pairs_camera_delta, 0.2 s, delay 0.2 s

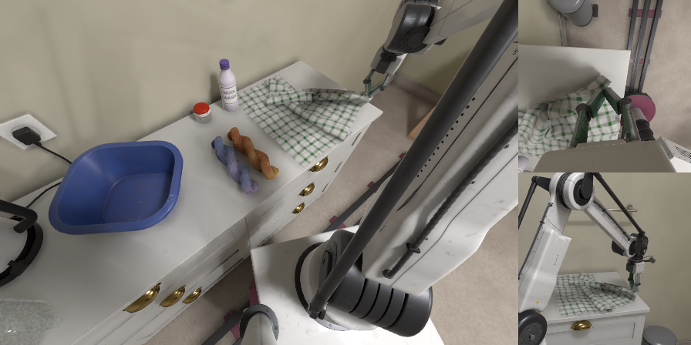R 409 -294 734, 3 49 87, 78 54 -33, 2. Camera 1386, 0 -52 -86

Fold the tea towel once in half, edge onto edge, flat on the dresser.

position x=-45 y=+79 z=-83 rotation rx=+12.5 ry=+13.0 rz=-0.8 grip=-2
